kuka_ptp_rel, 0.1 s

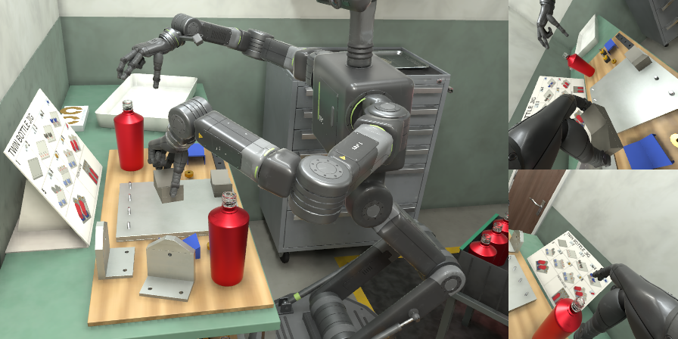R joints 92 68 -71 100 90 -45 3, 573 -282 288, 36 22 -91, 79 45 42, 96, tips 15 -12 123, 24 104 125, 6 106 126, -10 41 67, -21 39 59. L joints 91 49 -78 100 98 -63 -34, 514 146 183, 21 5 -98, -20 98 0, 87, tips 15 3 125, 23 -101 126, 6 -97 125, -10 -43 55, -22 -42 50. Torso joints 253. Base. Camera 545 1196 762, -19 -87 -46, -98 19 5

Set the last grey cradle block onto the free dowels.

R: PTP_REL {A1 0.05, A2 0.00, A3 0.02, A4 -0.01, A5 0.02, A6 -0.05, A7 0.00}
R: GRIP(95.9)
L: PTP_REL {A1 -0.79, A2 0.38, A3 -0.74, A4 3.92, A5 -1.62, A6 1.47, A7 2.42}
L: GRIP(71.6)
